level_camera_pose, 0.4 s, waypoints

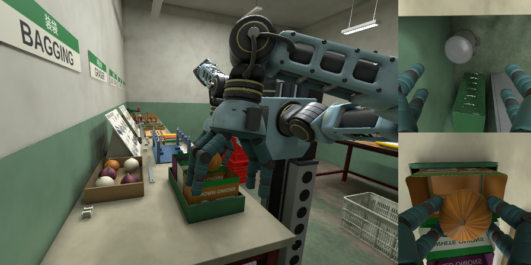R 45 188 535, -13 99 -4, -93 -14 -34, 50, tips 19 -33 131, 19 34 131, -19 33 131, -19 -32 131. L 50 137 269, -13 98 -15, 94 17 28, 98, tips 19 57 131, 19 -57 131, -19 -57 131, -19 57 131. Base. Camera 1158, 1 19 98, 100 -3 0
R511547384487599496407486466050t500500500i500500500m500500500r500500500 L512534317487598485594517528098t500500500i500500500m500500500r500500500 B500500500

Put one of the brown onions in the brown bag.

R509567384487599496407486466036t500511498i500483496m500483496r500517496 L513534317486598486594517529098r500501500 B501500500
